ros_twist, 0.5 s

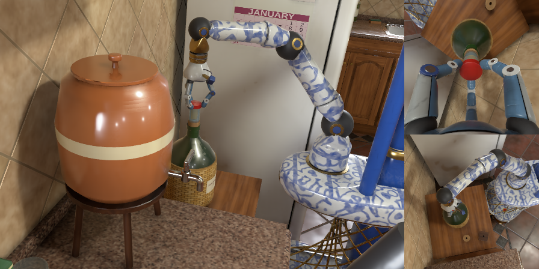R 561 141 398, -1 0 -100, 98 19 -1, 39, tips 0 -28 146, 23 13 145, -25 14 146. Base. Camera 343 1416 959, 13 -88 -47, -98 -18 8

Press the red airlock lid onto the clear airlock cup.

twist: {linear: {x: -0.001, y: 0.001, z: -0.008}, angular: {x: 0.00, y: 0.00, z: 0.00}}
gripper: {position: 0.024}
thumb: {thumb_x: 0.000, thumb_y: 0.002, thumb_z: 0.000}
index: {index_x: 0.000, index_y: 0.000, index_z: 0.000}
middle: {middle_x: 0.002, middle_y: -0.001, middle_z: -0.001}
cmd_vel: {linear: {x: 0.000, y: 0.000}, angular: {z: 0.000}}
